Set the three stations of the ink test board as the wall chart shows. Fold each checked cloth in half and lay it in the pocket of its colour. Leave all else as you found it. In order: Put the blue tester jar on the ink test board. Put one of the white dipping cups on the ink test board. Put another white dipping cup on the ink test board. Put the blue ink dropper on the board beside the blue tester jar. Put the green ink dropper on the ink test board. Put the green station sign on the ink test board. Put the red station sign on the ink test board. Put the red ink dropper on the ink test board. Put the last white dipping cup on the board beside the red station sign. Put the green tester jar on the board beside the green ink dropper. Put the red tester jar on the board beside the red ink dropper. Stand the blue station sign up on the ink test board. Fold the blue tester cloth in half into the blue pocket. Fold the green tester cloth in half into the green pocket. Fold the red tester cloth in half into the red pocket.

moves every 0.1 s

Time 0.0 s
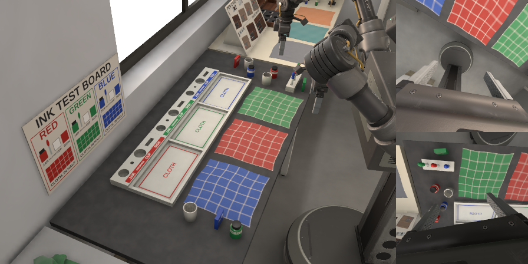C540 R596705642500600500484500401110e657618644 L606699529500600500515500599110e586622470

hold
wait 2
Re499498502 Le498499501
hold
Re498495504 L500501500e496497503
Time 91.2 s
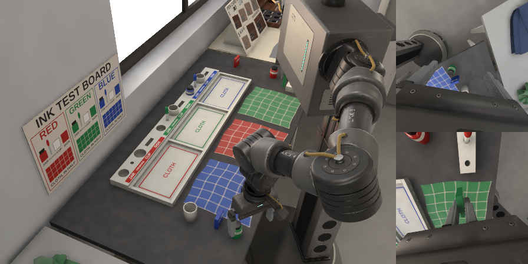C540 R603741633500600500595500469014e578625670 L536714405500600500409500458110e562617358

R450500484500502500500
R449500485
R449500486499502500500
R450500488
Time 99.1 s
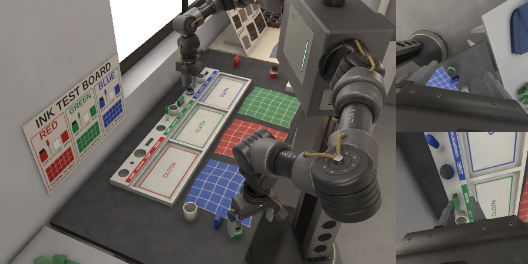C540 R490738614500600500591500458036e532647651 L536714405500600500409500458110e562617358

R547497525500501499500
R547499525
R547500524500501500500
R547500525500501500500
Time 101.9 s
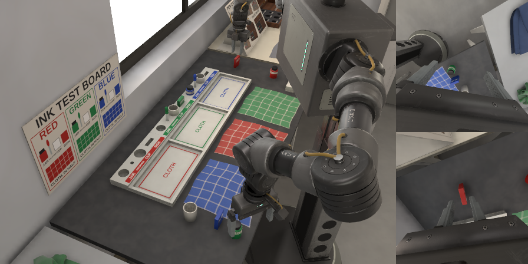C540 R554746709500600500587500451036e572628669 L536714405500600500409500458110e562617358

hold
hold
hold
R500507499
R500514498500501500500
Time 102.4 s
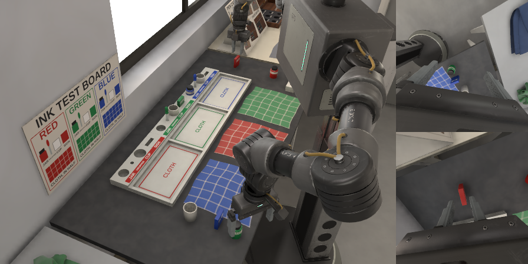C540 R554747709500600500587500451036e572628669 L536714405500600500409500458110e562617358

R501523497
R500525499
R501525499
R500520500
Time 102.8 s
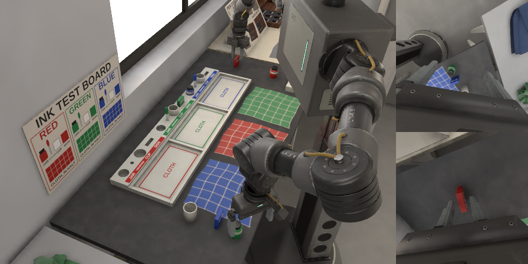C540 R554756708500600500587500450036e569637668 L536714405500600500409500458110e562617358

R501511500
R500504500
hold
hold
R500500500500500500496
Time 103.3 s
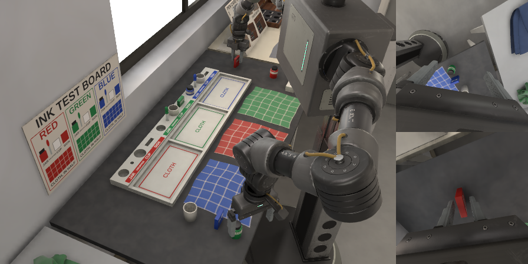C540 R554759708500600500587500450036e569640667 L536714405500600500409500458110e562617358

hold
hold
hold
R500499499500500500496
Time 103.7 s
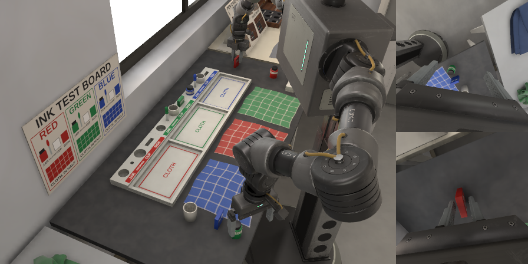C540 R554759708500600500587500450032e569640667 L536714405500600500409500458110e562617358

hold
R500500500500500500496
hold
R500500500500500500496
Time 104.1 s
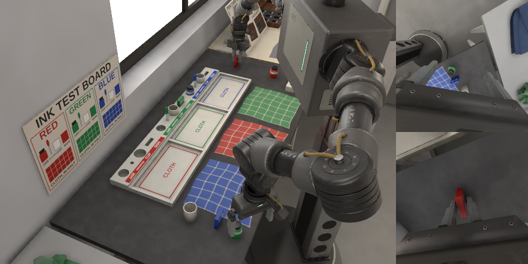C540 R554759708500600500587500450019e569640667 L536714405500600500409500458110e562617358

hold
R500499500500500500496
R500500500
R500500500500500500496
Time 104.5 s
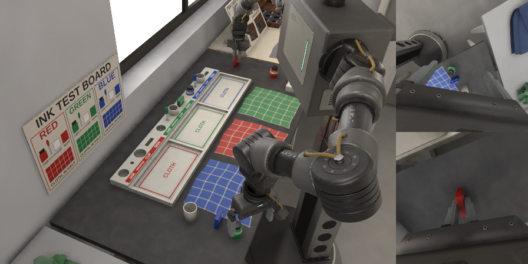C540 R554759708500600500587500450014e569640667 L536714405500600500409500458110e562617358

hold
R500500500500500500496
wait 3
R500492500
R500483499
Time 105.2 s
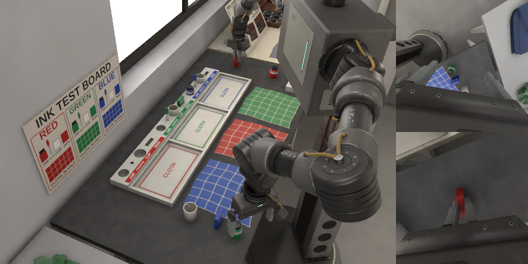C540 R554758708500600500587500450013e569639667 L536714405500600500409500458110e562617358

R499471497
R497466492
R491469478
R484479464
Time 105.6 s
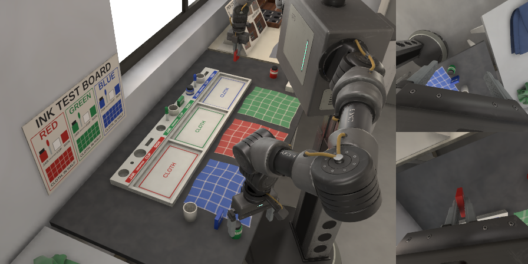C540 R553747705500600500587500450013e573626670 L536714405500600500409500458110e562617358

R478489454
R478496452
R478500451
R478500452
